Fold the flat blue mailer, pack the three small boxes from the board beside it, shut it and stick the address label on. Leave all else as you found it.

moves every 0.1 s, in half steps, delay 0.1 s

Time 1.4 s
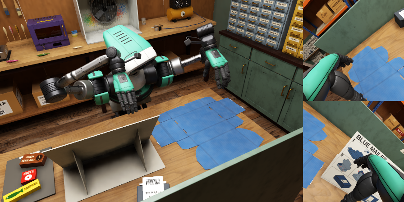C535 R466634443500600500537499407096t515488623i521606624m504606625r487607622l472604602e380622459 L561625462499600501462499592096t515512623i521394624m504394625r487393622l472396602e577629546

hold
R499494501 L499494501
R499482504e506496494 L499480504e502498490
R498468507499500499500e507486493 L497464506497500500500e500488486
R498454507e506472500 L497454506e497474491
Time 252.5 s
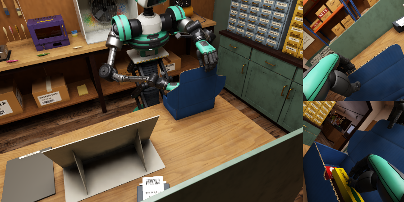C535 R540675504553582480577443472003t515539624i521557625m504557625r487557621l472559609e422657558 L559624491508597476468526591021t515471624i520435625m504436625r487436622l472434609e583623592

Lt500497500i501505500m500504500r500506500l500505500
Rt500475504 Lt500496500i501505500m500505500r500506500l500505500
Lt500496500i500505500m500505500r500506500l500505500
Rt499474504 Lt500496500i500505500m500505500r500506500l500505500
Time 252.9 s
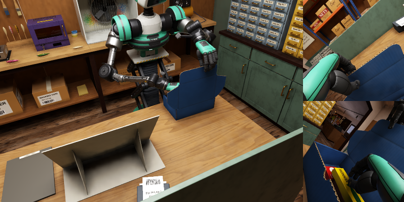C535 R540675504554582480577443472003t515539623i521557625m504557625r487557621l472559609e422657558 L559624491508597476468526591011t515467624i521441625m504441625r487443622l472440609e583622592

Lt500496500i500505500m500505500r500505500l500505500
Lt500496500i500505500m500505500l500505500
Lt500496500i500505500m500505500l500503500
R499520501t500475503 Lt500497499i500501499m500500499r500502499l500504500
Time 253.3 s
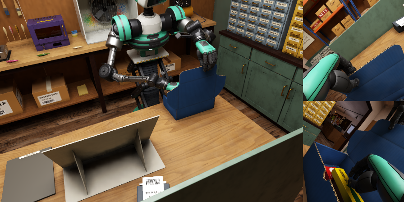C535 R540675504554582480577443472004t515538624i521557625m504557625r487557621l472559609e422657558 L559624491508597476468526591002t515464624i521446626m504447625r487448622l472446609e583622592

Lt501492497i499503498m500500499r501503499l501501500
Lt501487495i499505497m500501498l501501499
Ll501502499
Lm500502499l500502499
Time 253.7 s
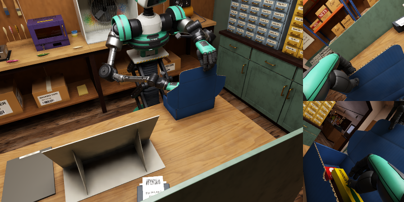C535 R540675504554582480577443472005t515537624i521557625m504557625r487557621l472559609e422657558 L559624491508597476468526591000t515462624i521448625m504448624r488449622l472447609e583622592

Lt501488496l501501500
Li500505498
hold
Ll500502499
hold
Rt499477502
L501500496
hold
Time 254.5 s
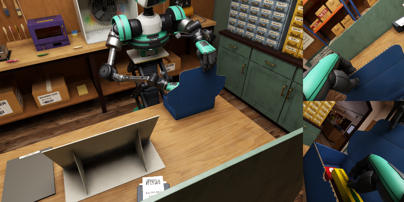C535 R540675504553582480577443472005t515537624i521557625m504557625r487557621l472559609e422657558 L559624491508597476468526591000t515462624i521448625m504448624r488449622l472447609e583622592

hold
Rt500478504
Rt500479504
L499502504492498497500t502479491i499509496m501504498r500504498l501502500
